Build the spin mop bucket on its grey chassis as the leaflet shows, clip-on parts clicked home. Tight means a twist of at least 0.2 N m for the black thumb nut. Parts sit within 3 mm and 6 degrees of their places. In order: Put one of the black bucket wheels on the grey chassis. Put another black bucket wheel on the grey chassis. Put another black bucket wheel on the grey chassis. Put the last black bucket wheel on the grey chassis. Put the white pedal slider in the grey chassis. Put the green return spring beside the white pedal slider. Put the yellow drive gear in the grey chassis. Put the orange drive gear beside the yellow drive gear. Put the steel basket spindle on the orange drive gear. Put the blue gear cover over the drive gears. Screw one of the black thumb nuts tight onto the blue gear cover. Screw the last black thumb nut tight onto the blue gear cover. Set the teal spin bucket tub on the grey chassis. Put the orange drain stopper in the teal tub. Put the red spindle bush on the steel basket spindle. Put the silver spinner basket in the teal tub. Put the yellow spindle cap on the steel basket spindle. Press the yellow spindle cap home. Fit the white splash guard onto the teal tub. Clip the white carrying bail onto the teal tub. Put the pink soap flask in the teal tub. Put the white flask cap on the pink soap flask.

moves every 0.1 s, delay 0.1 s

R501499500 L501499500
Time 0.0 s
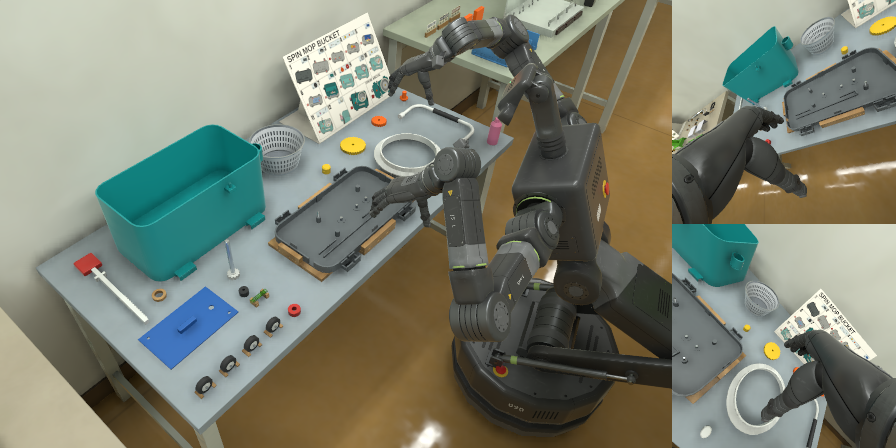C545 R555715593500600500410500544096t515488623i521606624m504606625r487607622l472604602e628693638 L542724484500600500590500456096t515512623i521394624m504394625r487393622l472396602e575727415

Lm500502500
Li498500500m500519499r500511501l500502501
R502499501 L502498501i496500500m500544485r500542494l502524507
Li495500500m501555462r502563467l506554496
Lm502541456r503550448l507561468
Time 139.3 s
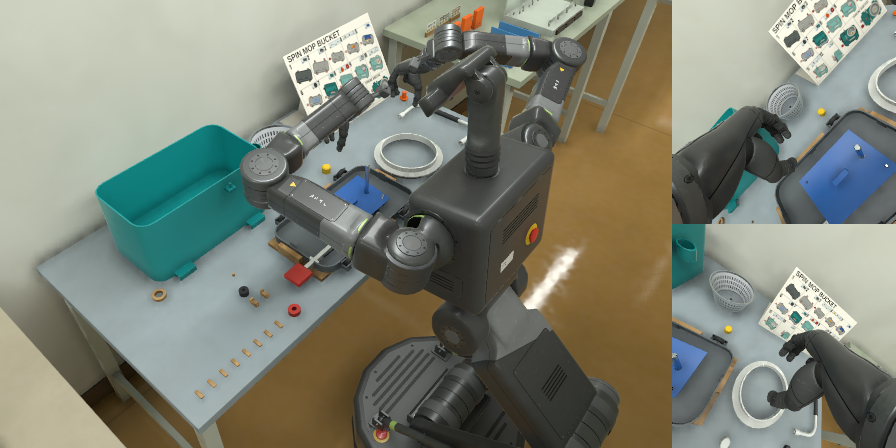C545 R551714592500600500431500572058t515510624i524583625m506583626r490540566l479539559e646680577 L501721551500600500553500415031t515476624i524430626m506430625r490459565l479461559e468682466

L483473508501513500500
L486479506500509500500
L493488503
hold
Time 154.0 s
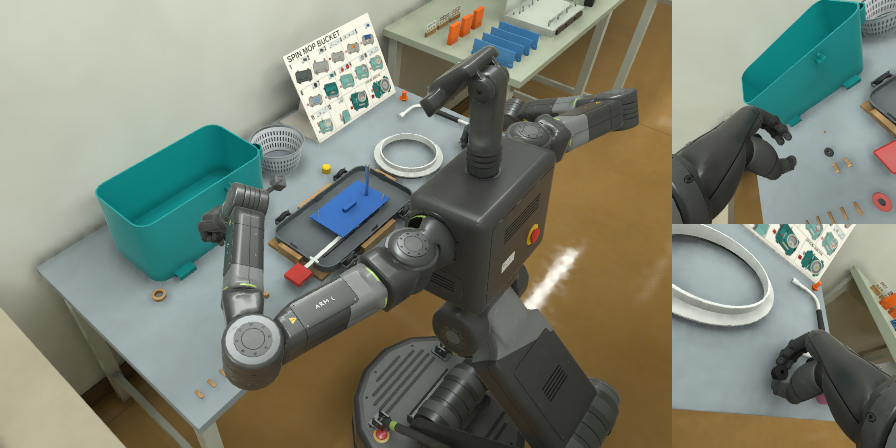C545 R613781617500600500444500583023t515527625i524564626m506565625r490541566l479539560e678697550 L444729466500600500576500435024t515473625i523434626m506434626r490460566l478461559e471691372

Rt500500499i500499500m500495500
Rt500509498i499496499m500498499r500500499l500500499
Rt501518495i499493497m500495497r500500497l501500497
Rt502521494i499491497m500494497
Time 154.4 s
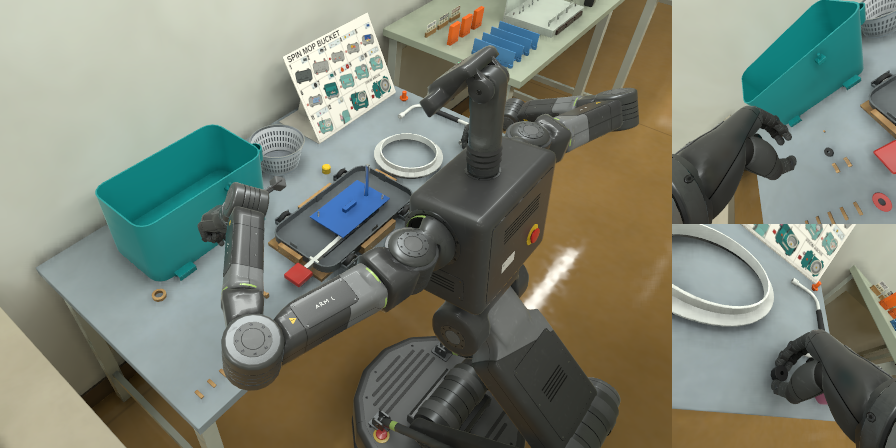C545 R613781617500600500444500583020t515527625i524562626m506562626r490541566l478539560e678697550 L444729466500600500576500434024t515473625i523434626m506434626r490460566l478461559e471691372

Rt502519494m500492496r500500497l501501497
Rt502519494i498489497m500491496r500500497l501500497
hold
R499493499t503520494m499490496r500500497l500500498
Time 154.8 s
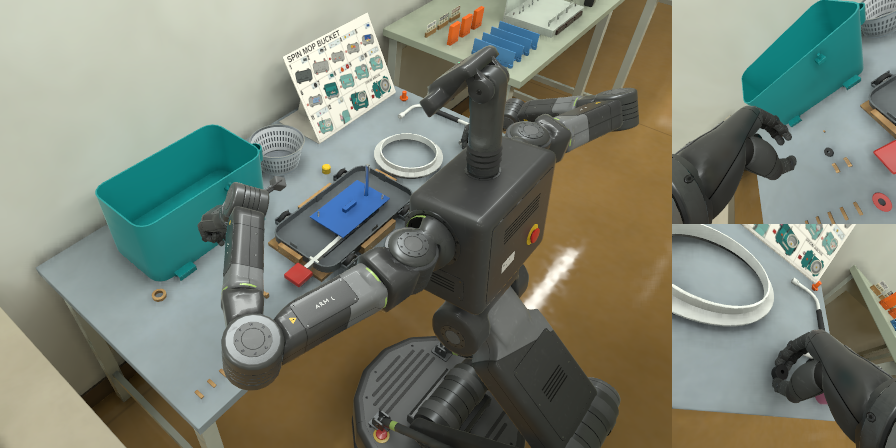C545 R613781617500600500444500583017t515530624i525562626m506563625r490540562l479540556e678697550 L444729466500600500576500434024t515473625i523434626m506434626r490460566l478461559e471691372

R499481499
R493470494500501500500i498489496r499500497l500500498
R483462486500502500500t503521493i498488496l500501498
R472465477500503500500r500501498
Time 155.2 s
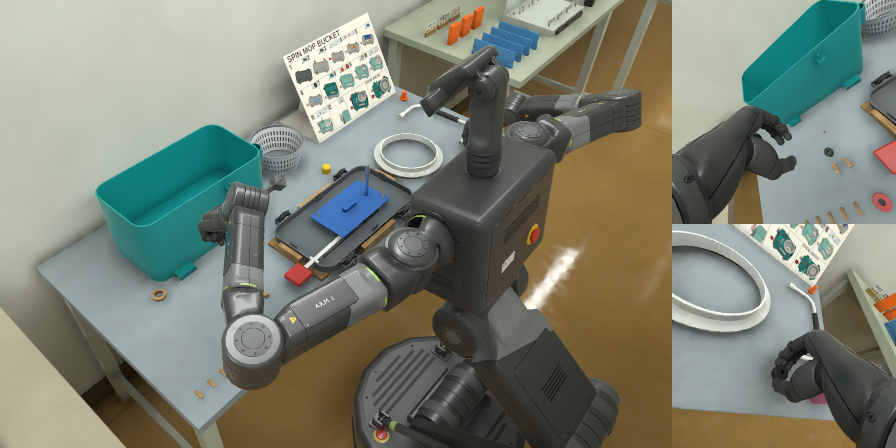C545 R612775616500600500445500583017t515530624i524562626m506562625r490540559l479540554e679696548 L444729466500600500576500434024t515473625i523434626m506434626r490460566l478461559e471691372

R464474471500504500500t503522493i497488496l500501499e499504501
R459485468500504500500e494505510
R457492466500504500500r499501499l500501499e487504519
R456496465500504500500e483501526
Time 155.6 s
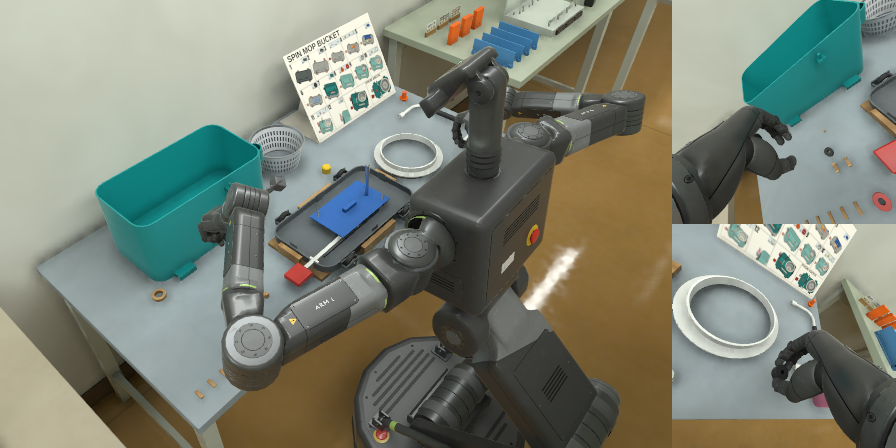C545 R599764605500600500449500586017t515530624i524562626m506562625r490541557l479541552e679697548 L444730466500600500576500435024t515473625i523434626m506434626r490460566l478461559e471691372

R457499465499504500500e478500532
R456499465499504500500r500502499e470498538
R456499465500505500500
R457500465500505500500
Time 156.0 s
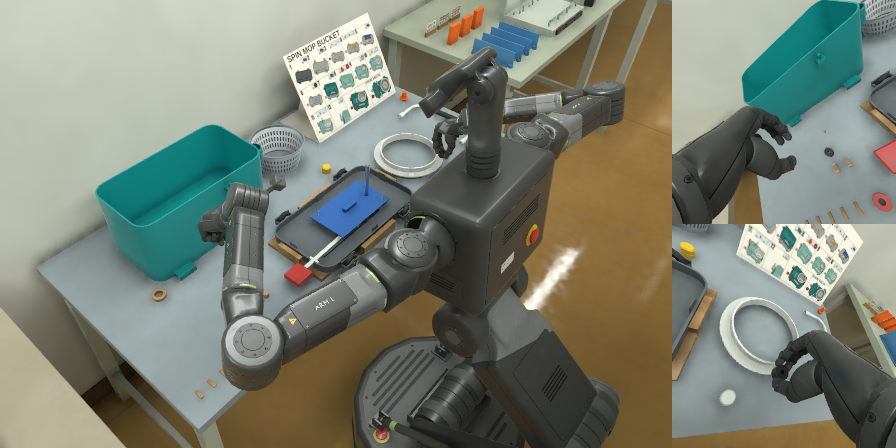C545 R582763591500600500454500589017t515530624i524562626m506562625r490542556l478542551e670697560 L444729466500600500576500434024t515473625i523434626m506434626r490460566l478461559e471691372

R456500465499504500500
R457500465499504500500e432494543
R457500465500504500500e424493539
R457499465500504500500
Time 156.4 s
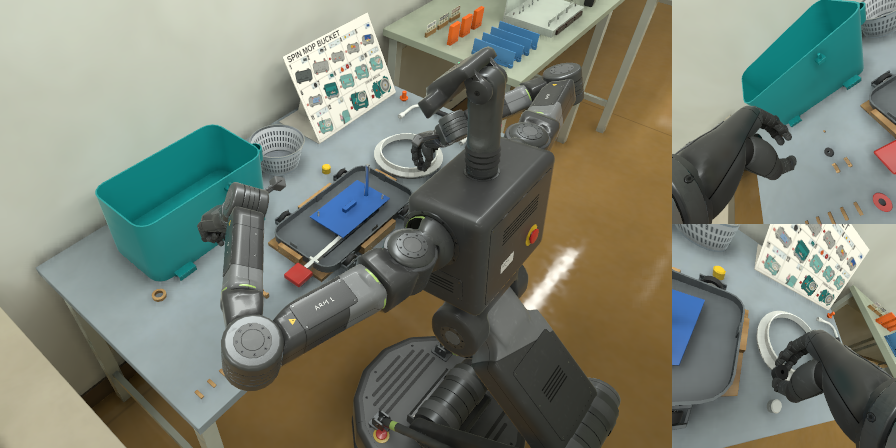C545 R565763576500600500459500591017t515530624i524562626m506562625r490543556l478542551e648695578 L444729466500600500576500435024t515473625i523434626m506434626r490460566l478461559e471691372

R456500464499504500500
R458499466499504500500
R461499468500503500500
R468501473500502500500
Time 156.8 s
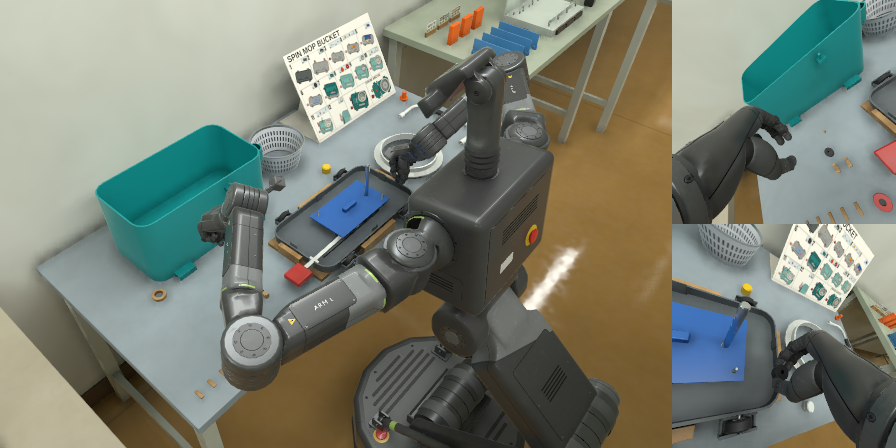C545 R547763562500600500465500594017t515530624i524562626m506562625r490543556l478542551e615694588 L444730466500600500576500435024t515473625i523434626m506434626r490460566l478461559e471691372

R477504480500502500500
R487504488
hold
R500500499
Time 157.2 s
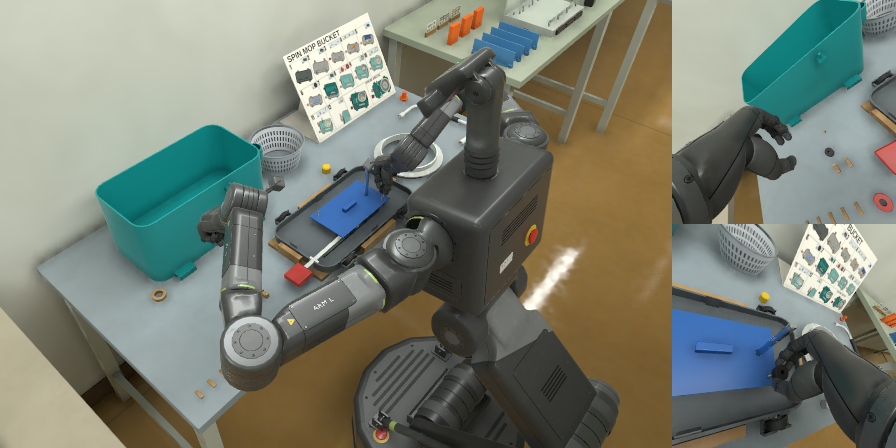C545 R537765553500600500467500595017t515530624i524562626m506562625r490543556l478542551e596697587 L443730466500600500576500434024t515473625i523434626m506434626r490460566l478461559e471691372

hold
hold
Rt502522492i498487495
hold
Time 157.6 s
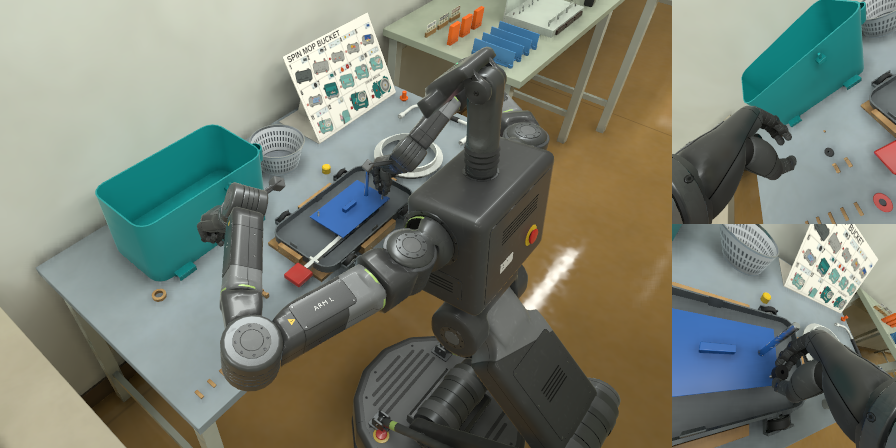C545 R536765553500600500467500595017t515530624i524562626m506562625r490543556l478542551e595697587 L444730466500600500576500434024t515473625i523434626m506434626r490460566l478461559e471691372

R503499500
hold
hold
hold
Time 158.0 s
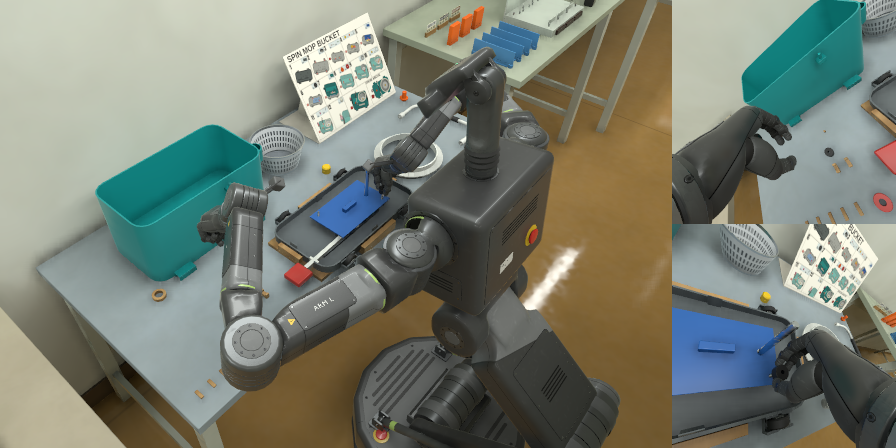C545 R537765553500600500467500595017t515530624i524561626m506562625r490543556l478542551e596697587 L444730466500600500576500435024t515473625i523434626m506434626r490460566l478461559e471691372

R501501501
R501503501
R501506500
R500507500
R501507500
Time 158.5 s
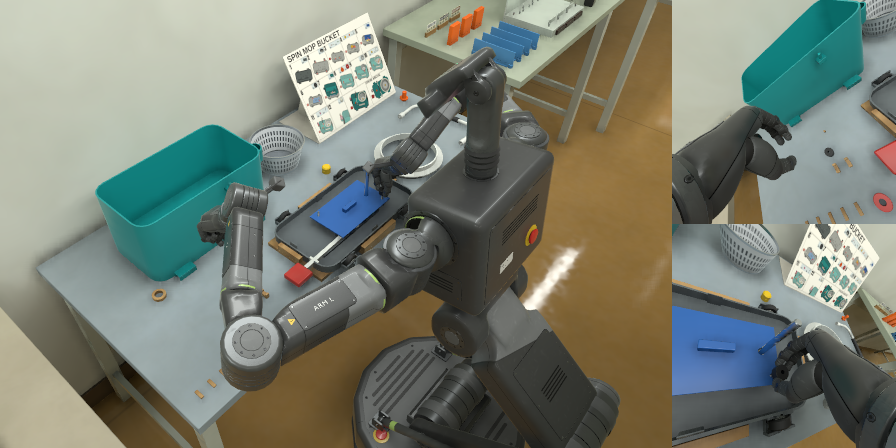C545 R537767553500600500467500595017t515530624i524561626m506562625r490543556l478542551e596698587 L444730466500600500576500435024t515473625i523434626m506434626r490460566l478461559e471691372

R501506500
hold
hold
hold
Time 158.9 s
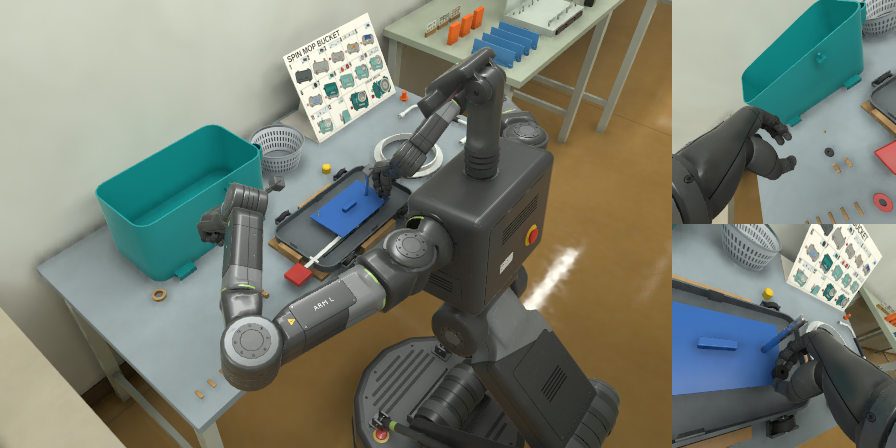C545 R537769553500600500467500595017t515530624i524561626m506562625r490543556l478542551e595699586 L444730466500600500576500435024t515473625i523434626m506434626r490460566l478461559e471691372

R501502500
R501505500500504500500
R501505500500522500500e477502495
R501502500500542500500e457489490
R501499499500553500500e448476486
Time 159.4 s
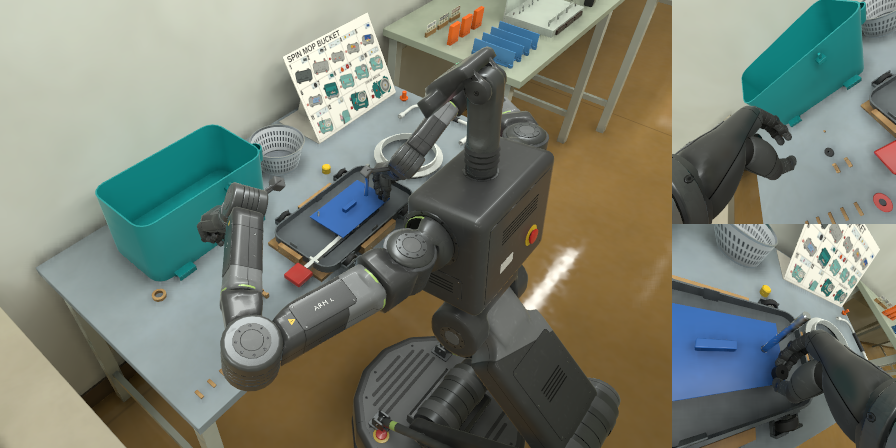C545 R537771553500600499478501598017t515530624i524561625m506562625r490543556l478542551e592701586 L444729466500600500576500434024t515473625i523434626m506434626r490460566l478461559e471691372

R501499499500556499500e453469484
R501499500500556500500e465475485
R501499500500556500500e477483489
R502499500500556500500e486493493
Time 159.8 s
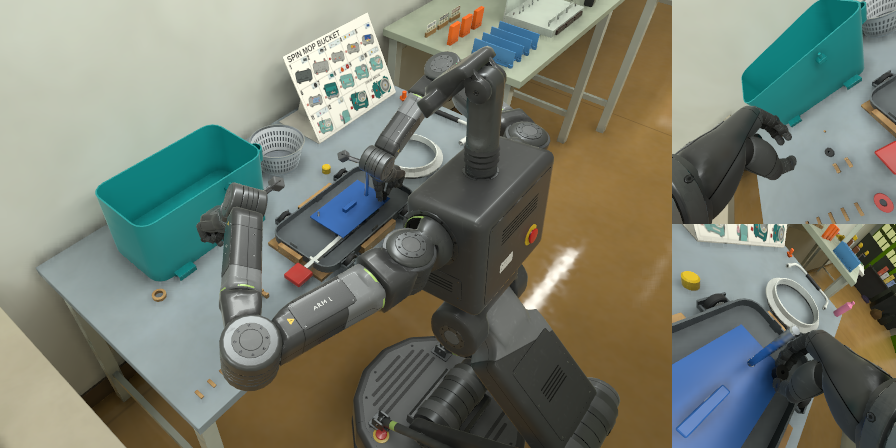C545 R537771553500600500551500586017t514530624i524561625m506562625r490543556l478542551e574690580 L443730466500600500576500434024t515473625i523434626m506434626r490460566l478461559e471691372

R501499500500553500500
R501499500500534500500
R501499499499514500500t504521493
R501499499
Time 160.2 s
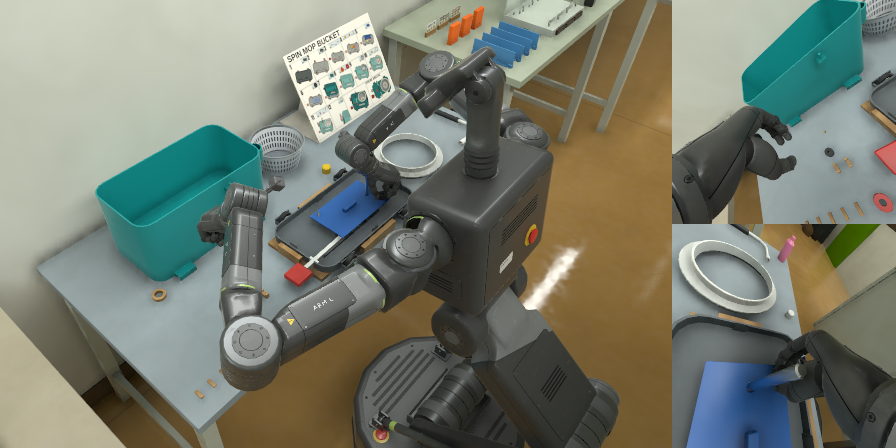C545 R537771554500600501594500534017t514530624i524561625m506562625r490543556l478542551e571690578 L444730466500600500576500434024t515473625i523434626m506434626r490460566l478461559e471691372

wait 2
Rt502511497i499493498m500495498
R501499500t499500500i500499500m500499500
R503499501t500499500i500501500m500501500
R505499501t500499500i500502500m500502500
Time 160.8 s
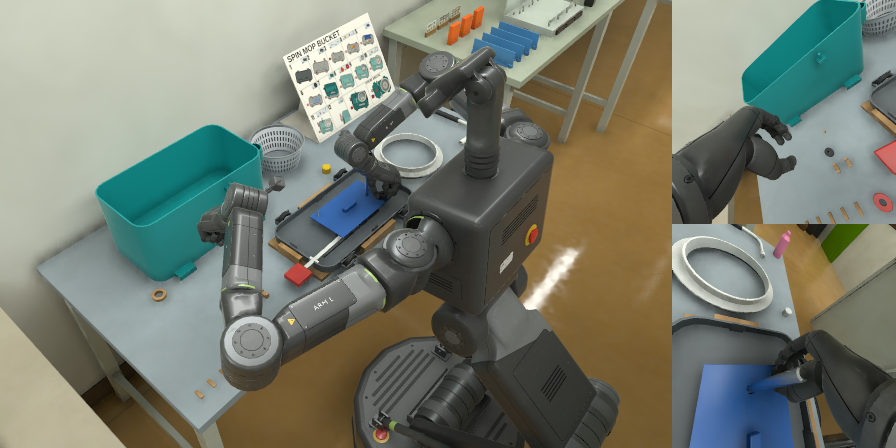C545 R537771553500600500595500533018t515529624i525562626m506563625r490543556l478542551e571690579 L444730466500600500576500434024t515473625i523434626m506434626r490460566l478461559e471691372

R507500502t500499500i500502500m500502500
R508500503t500499500i500503500m500503500
R509500503t500494499i499509500m500508500r500498503l501498502
R509500503t500492499i499512500m500511500r500499503l501497503
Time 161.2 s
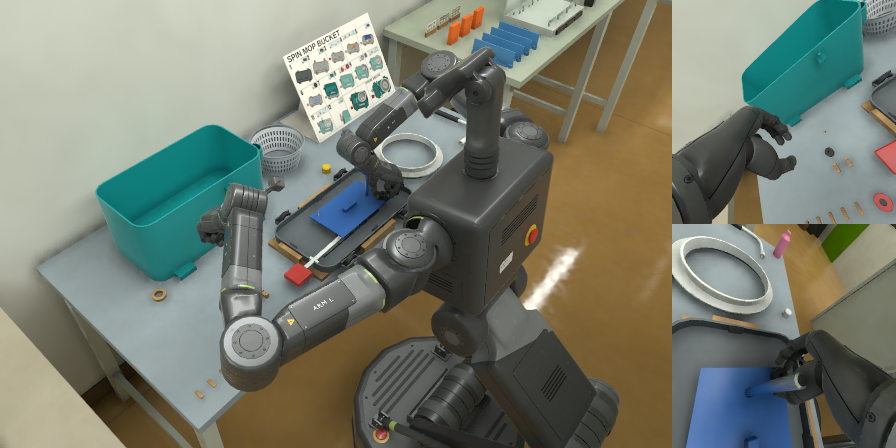C545 R538771554500600500594500533027t515523625i525565626m506565625r490543556l478542551e573690579 L443730466501600500576500435024t515473625i523434626m506434626r490460566l478461559e471691372

R508500503t501494499r500498506l500499504
R506500503t500497499m501505500r500499503l500499503
R504500506
R503500509t501503500r500500502l500500502
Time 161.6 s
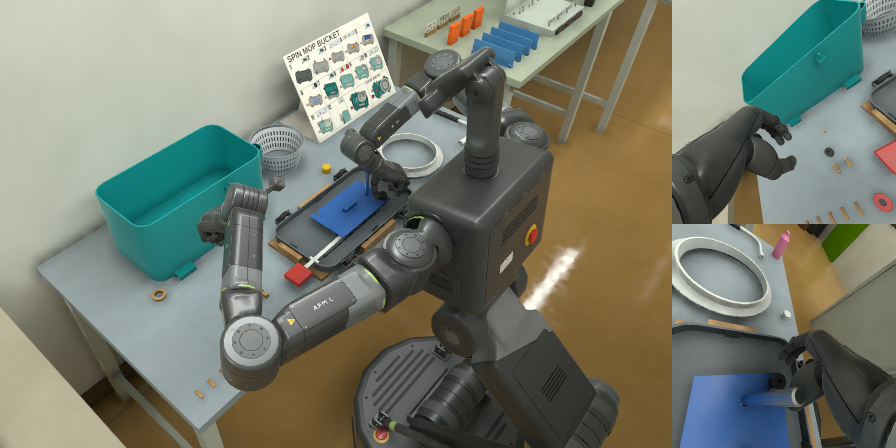C545 R541771555500600500594500533049t515512624i524576626m506576625r490541561l478540555e575690580 L444730466500600500576500434024t515473625i523434626m506434626r490460566l478461559e471691372

R505499511t502505500l501500502
R508499510t503507500r500500502
R512499507t502510500r500500502l501500502
R514499502t501511500r500500502l500500502
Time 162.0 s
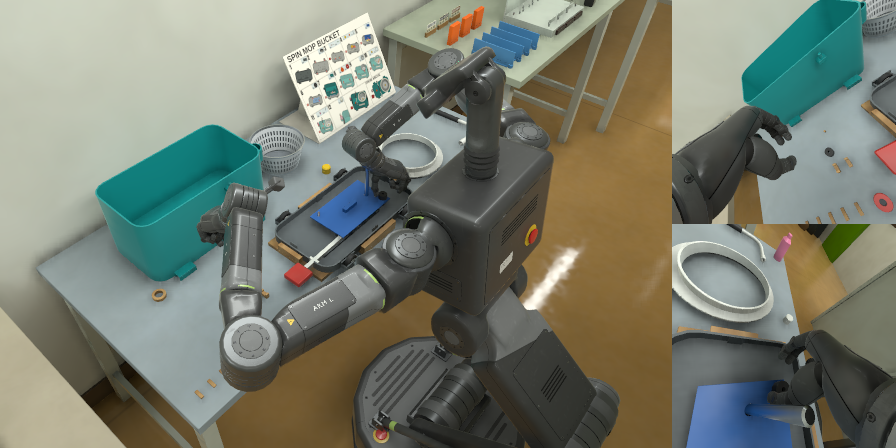C545 R542771558500600500594500533053t515509624i524576626m507576625r490541563l479539557e578689582 L443730466500600500576500435024t515473625i523434626m506434626r490460566l478461559e471691372

R515499497t499512500r500500502
R513499492t496511500l500500501
R508499487r500499501
R502500484t492504500
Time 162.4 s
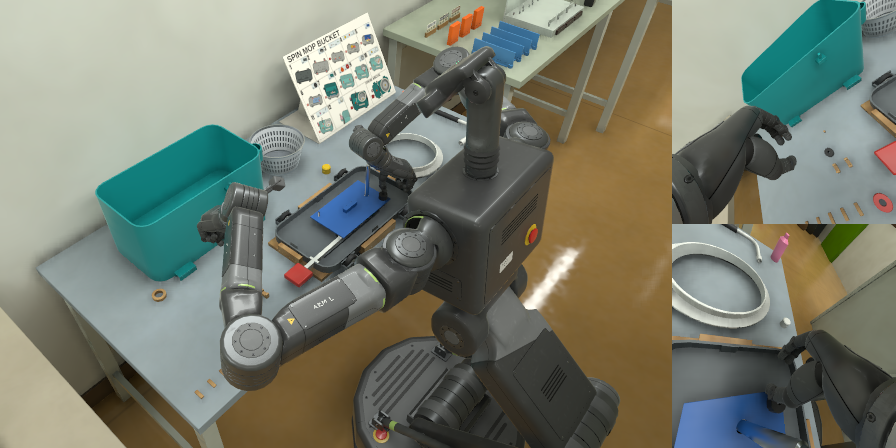C545 R547771559500600500595500532042t521519624i524576626m507577625r490541565l479539559e581689583 L444730466500600500576500434024t515473625i523434626m506434626r490460566l478461559e471691372

R495500486t492498500
R490500489t493494500
R487500495t495490501
R486500499t498486501
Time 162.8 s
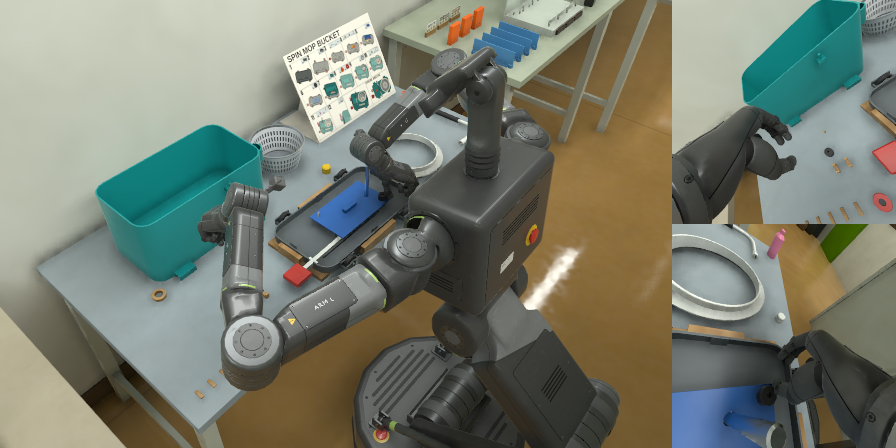C545 R546771554500600500595500533032t513530623i524576626m507577625r490540566l479539559e579690582 L444729466500600500576500434024t515473625i523434626m506434626r490460566l478461559e471691372

R488500505t501485502
R491499509t506485501
R495499512t509489501
R499499513t512495501
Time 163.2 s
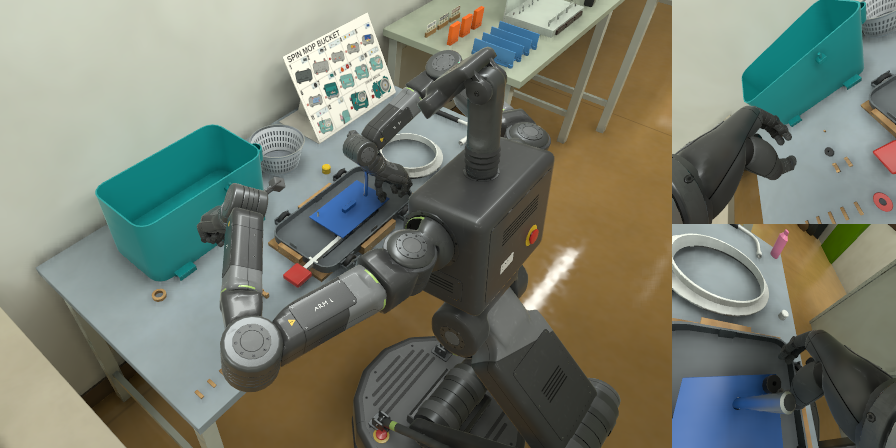C545 R542771554501600499594500533047t505515624i524576626m507577625r490540566l479539559e576690581 L444730466500600500576500435024t515473625i523434626m506434626r490460566l478461559e471691372

R503500512t510500501
R507499510t508504501e506495502
R511499505t504507500
R514499501t501507500
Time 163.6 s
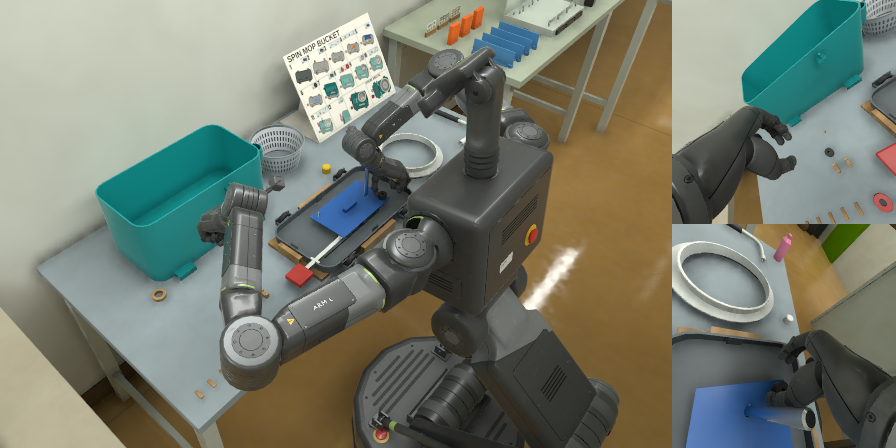C545 R542771559500600500594500533053t518508625i524576626m507577625r490540566l479539559e578690582 L443730466500600500576500434024t515473625i523434626m506434626r490460566l478461559e471691372

R514499496t498508500
R512499492t495509500
R507499488t493508499
R502500484t491506499
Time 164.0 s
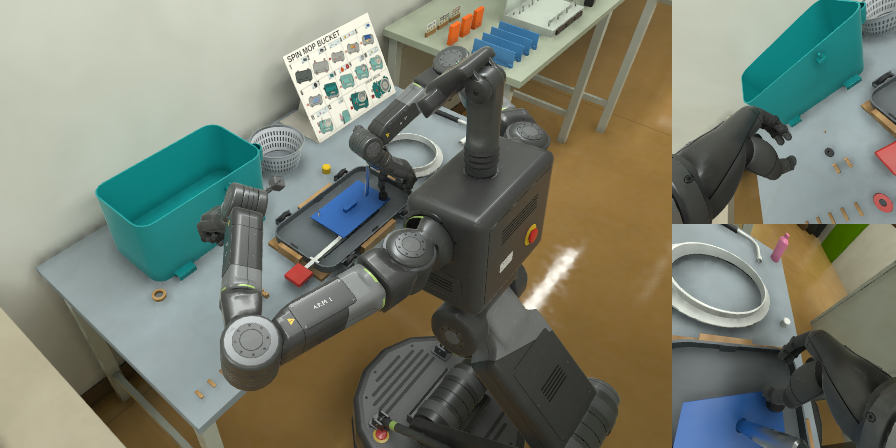C545 R547771559500600500595500532047t524515625i524576626m507577625r490540566l479539559e581689583 L443730466500600500576500434024t515473625i523434626m506434626r490460566l478461559e471691372

R496500485t489501499
R491500488t489495500
R487500493t490490501
R485501498t493485502
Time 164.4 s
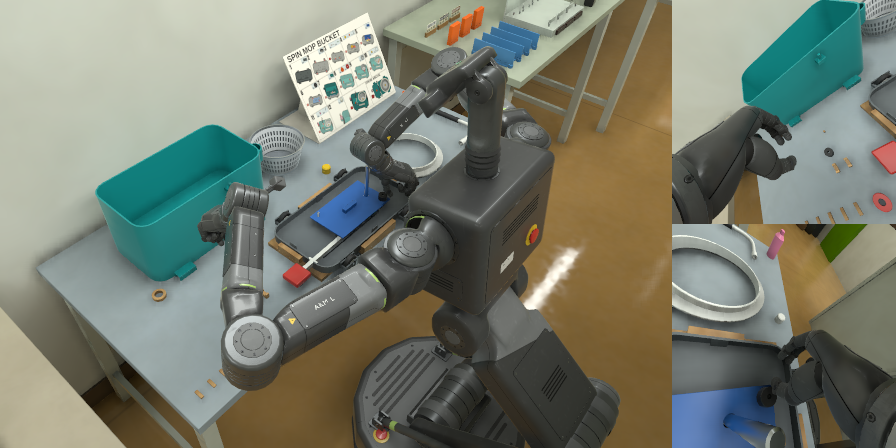C545 R547771554501600500595499532031t516530622i524576626m507577625r490540566l479539559e579689582 L444729466500600500576500434024t515473625i523434626m506434626r490460566l478461559e471691372

R487501504t497483502
R490500508t503483502
R494499512t508488502
R499499513t510494501
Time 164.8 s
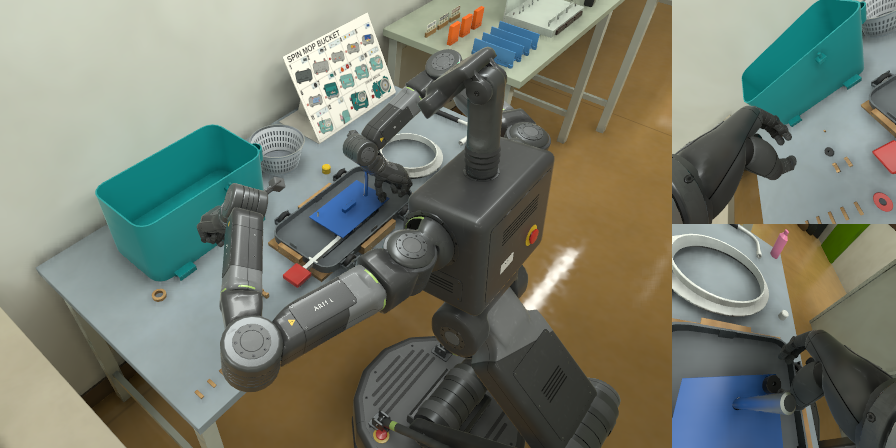C545 R542771554501600499594500533047t504515623i524576626m507577625r490540566l479539559e575690580 L444730466500600500576500435024t515473625i523434626m506434626r490460566l478461559e471691372

R504500512t510500501
R508499509t508504501
R511499506t506508501
R513499502t503510500
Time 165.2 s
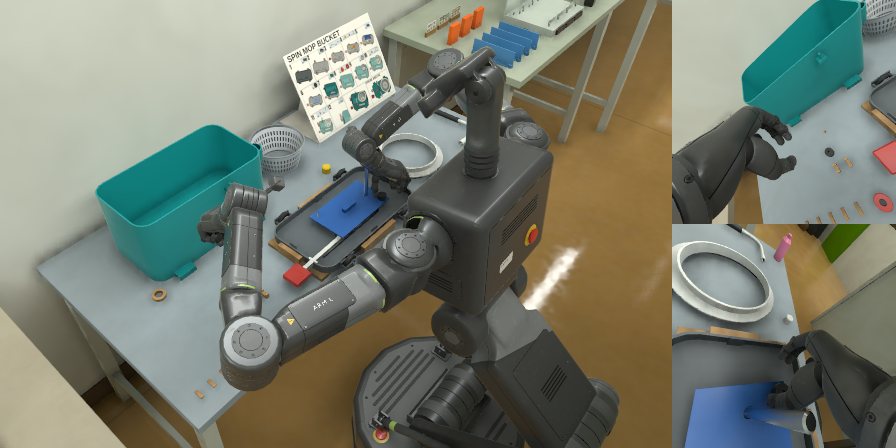C545 R542771559500600500594500533056t516505625i524576626m507577625r490540566l479539559e578689582 L443730466500600500576500434024t515473625i523434626m506434626r490460566l478461559e471691372

R513499496t500511500
R512499492t498509499
R507499488t495507499
R502500485t492505499
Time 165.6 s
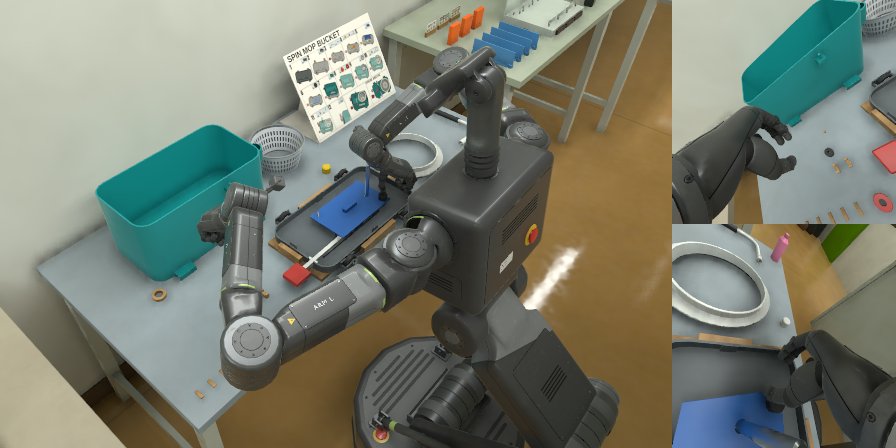C545 R547771558500600500595500532046t524515625i524576626m507577625r490540566l479539559e581689583 L444730466500600500576500434024t515473625i523434626m506434626r490460566l478461559e471691372

R495499486t490501500
R490500489t490496500
R487500494t490490501
R486500498t493485502
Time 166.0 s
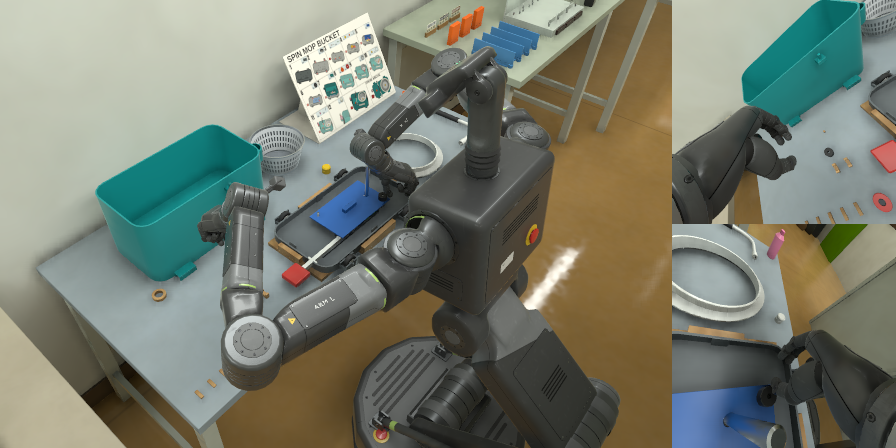C545 R547771554501600500595500532031t516530622i524576626m507577625r490540566l479539559e579690582 L444729466500600500576500434024t515473625i523434626m506434626r490460566l478461559e471691372

R487500504t498481503
R489501507t502480502
R493500507t508484501
Rt512491501
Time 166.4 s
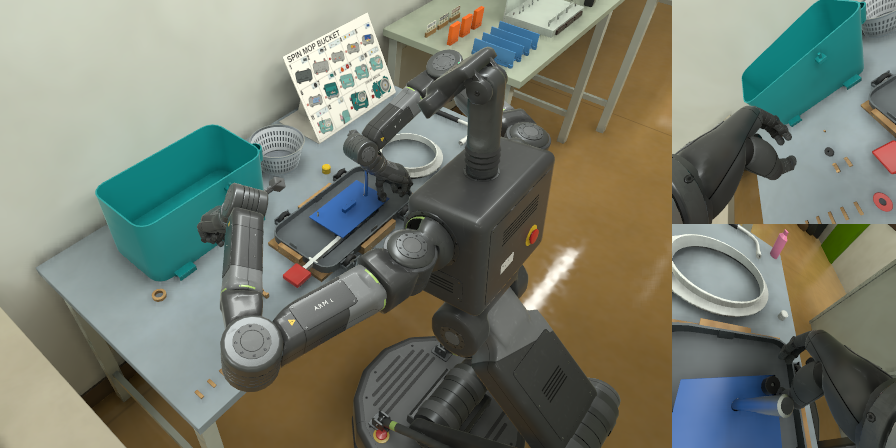C545 R542771554501600499594500533045t504516623i524576626m507577625r490540566l479539559e576690581 L444730466500600500576500435024t515473625i523434626m506434626r490460566l478461559e471691372

Rt510498501
Rt507502501
Rt502507500
Rt499509500
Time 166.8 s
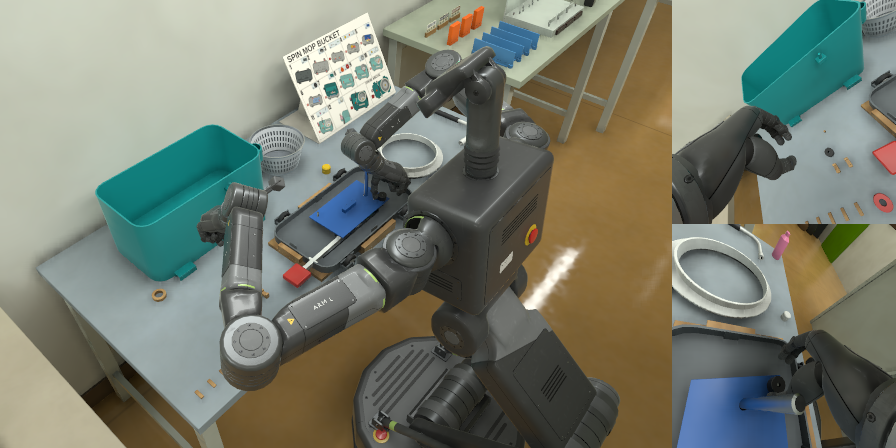C545 R541771555500600500594500533054t516507625i524576626m507577625r490540566l479539559e576690581 L443730466500600500576500434024t515473625i523434626m506434626r490460566l478461559e471691372

R501500503t498509500
R502500508t498510500
R505499510t499510499
R508499510t501510499
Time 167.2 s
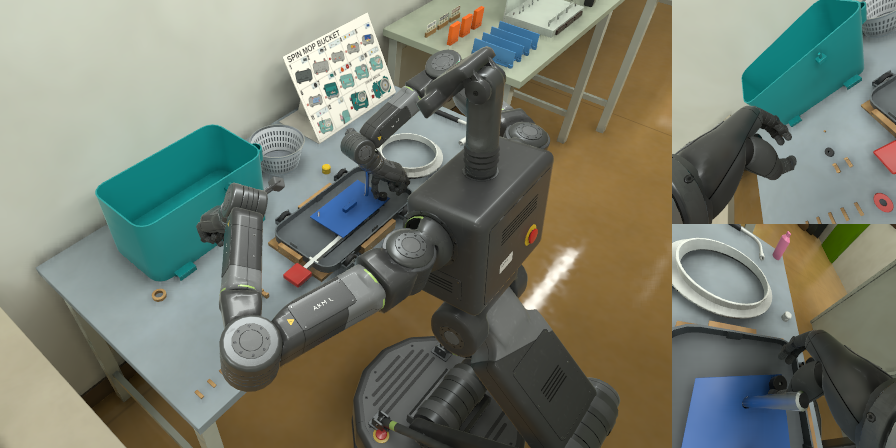C545 R541771556500600500594500533050t514511625i524576626m507577625r490540566l479539559e576690581 L443730466500600500576500435024t515473625i523434626m506434626r490460566l478461559e471691372

R512500508t501511499
R515500504t500512499
R515499498t498512499e508496503
R514499493
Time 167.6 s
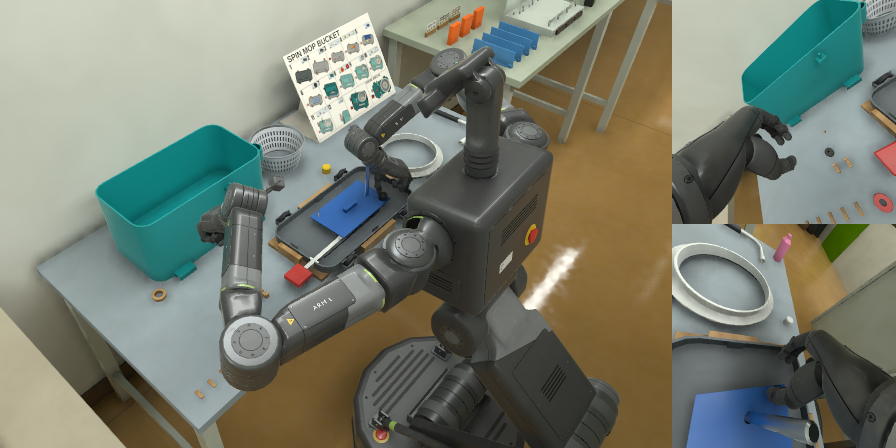C545 R544771559500600500595500533046t518516625i524576626m507577625r490540566l479539559e580690582 L443730466500600500576500434024t515473625i523434626m506434626r490460566l478461559e471691372

R509499488t495504499
R503499486t495499499
R496499487t497497500
R492500490t497493501
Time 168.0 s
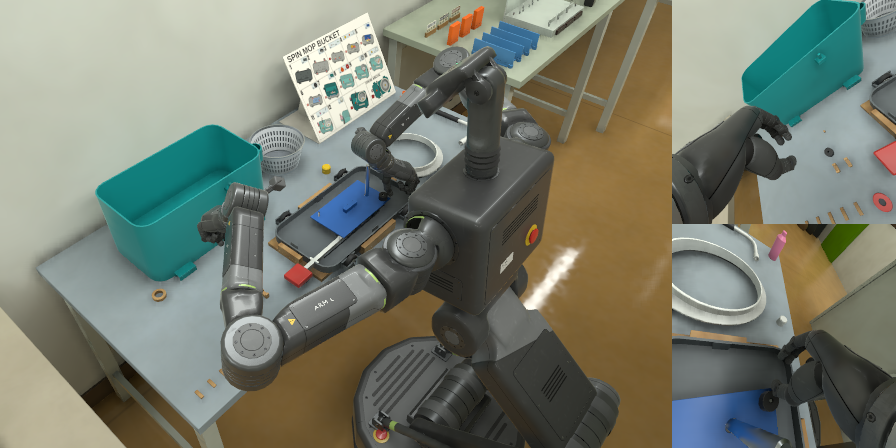C545 R548771556500600500595500533034t516527623i524576626m507577625r490540566l479539559e581689583 L444729466500600500576500434024t515473625i523434626m506434626r490460566l478461559e471691372

R489500495t498490502
R488500499t499487502
R488500504t502485502
R490500508t505486501
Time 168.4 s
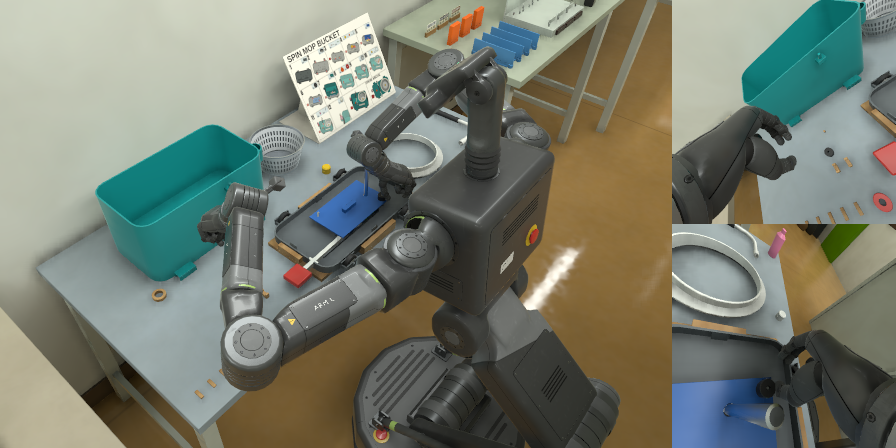C545 R544771553501600499594500533036t509526623i524576626m507577625r490540566l479539559e577690581 L444729466500600500576500434024t515473625i523434626m506434626r490460566l478461559e471691372

R493500512t509488501
R498499514t511494501
R503499514t510500501
R507499511t506504500
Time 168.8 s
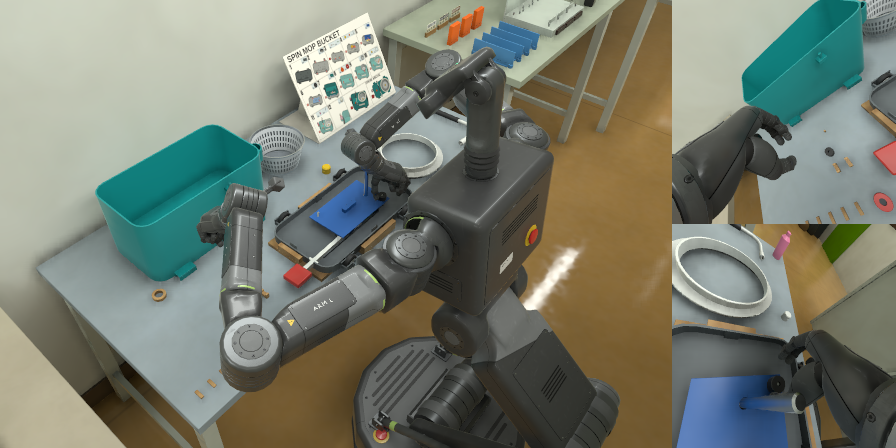C545 R541771556500600499594500533054t513508624i524576626m507577625r490540566l479539559e576690581 L443730466501600500576500435024t515473625i523434626m506434626r490460566l478461559e471691372

R510499506t503506500
R513499503t501507500
R513499498t498507500
R513499494t496508500
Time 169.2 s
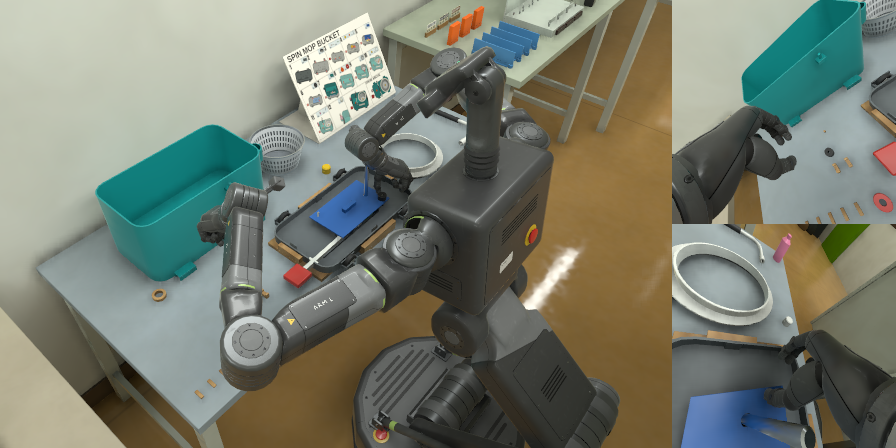C545 R544771559500600500594500533051t521511625i524576626m507577625r490540566l479539559e580689582 L444730466500600500576500434024t515473625i523434626m506434626r490460566l478461559e471691372

R508499489t494506500
R504500485t492505500
R497500485t491501500
R492500487t489496500
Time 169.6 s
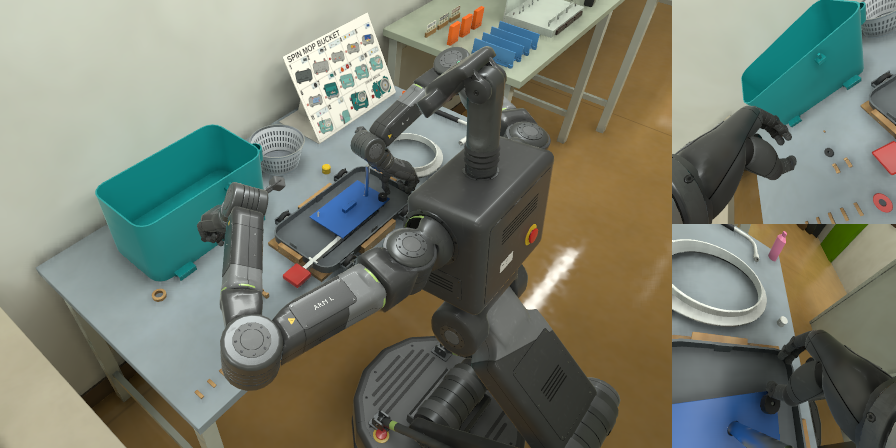C545 R548771557500600500595500532039t522523624i524576626m507577625r490540566l479539559e581689583 L444729466500600500576500434024t515473625i523434626m506434626r490460566l478461559e471691372

R488500492t490491500
R486501497t492485501
R486501501t494480502
R488501506t499477502
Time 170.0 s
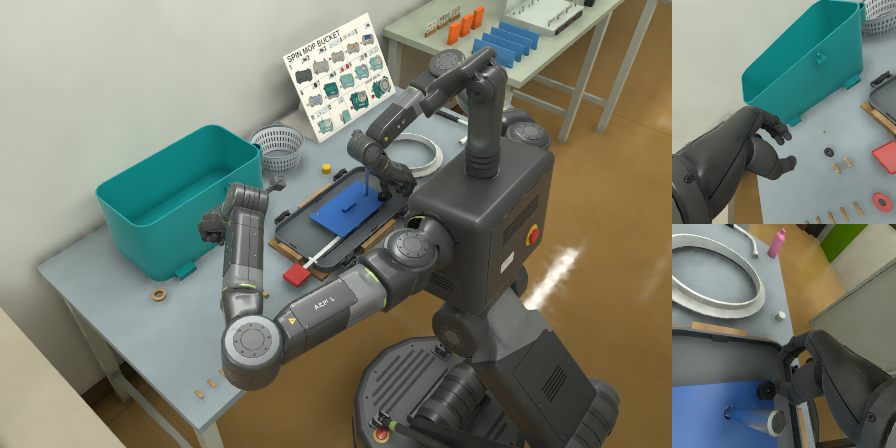C545 R545771553501600500595499532030t511532622i524576626m507577625r490540566l479539559e577690581 L444729466500600500576500434024t515473625i523434626m506434626r490460566l478461559e471691372

R490501509t503473503
R492500511t506470503
R494500512t510467503e501496500
R497500513t516465503
